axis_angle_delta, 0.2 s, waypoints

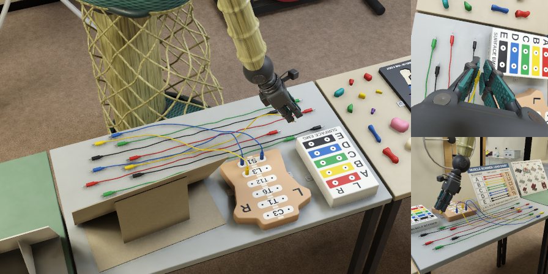R 682 -259 123, 38 32 -87, 64 -77 0, 11. Camera 1133 -1498 1464, -35 57 -74, 86 50 -2

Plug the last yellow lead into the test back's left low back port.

position: -0.4 -4.3 0.6; rotation: -0.62 0.76 -0.19 15.5; gripper: 0.0
